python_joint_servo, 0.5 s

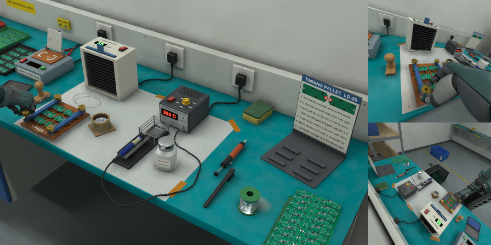R joints -37 30 139 -31 35, 402 299 58, -6 39 -92, 99 17 0, 10, tips 16 29 124, 16 63 125, 7 45 62. Torso joints 574. Base. Camera 832 -947 917, 6 80 -60, 100 -7 0
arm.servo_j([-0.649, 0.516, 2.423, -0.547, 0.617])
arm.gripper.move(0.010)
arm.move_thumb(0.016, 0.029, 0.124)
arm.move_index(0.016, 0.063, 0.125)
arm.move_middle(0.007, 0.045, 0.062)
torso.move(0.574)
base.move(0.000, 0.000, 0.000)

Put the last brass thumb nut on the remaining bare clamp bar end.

arm.servo_j([-0.653, 0.515, 2.432, -0.554, 0.620])
arm.gripper.move(0.000)
arm.move_thumb(0.016, 0.037, 0.122)
arm.move_index(0.017, 0.056, 0.123)
